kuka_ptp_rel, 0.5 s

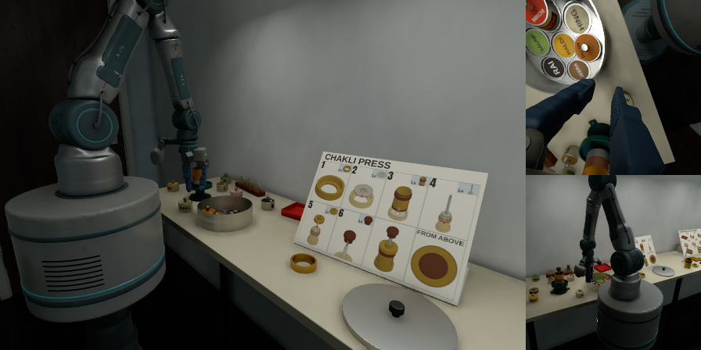R joints 50 24 142 -3 13 -33, 242 -253 108, -1 0 -100, 24 97 -1, 30. Torso joints 253. Base. Camera -799 -280 420, 94 -22 -25, -23 -97 1

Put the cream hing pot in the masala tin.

PTP_REL {A1 -10.02, A2 3.83, A3 -2.45, A4 -0.37, A5 -1.36, A6 12.01}
